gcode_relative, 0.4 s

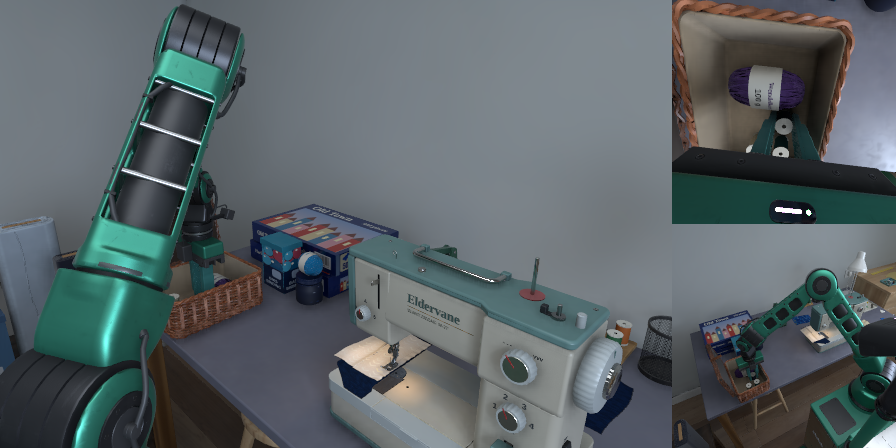R 633 385 24, 0 0 -100, 0 -100 0, 27. Camera 175 -530 574, 65 68 -34, 73 -69 0

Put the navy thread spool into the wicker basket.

G91 G1 X0.0 Y-0.9 Z0.5 A0.1 B0.1 C0.0 S37.5
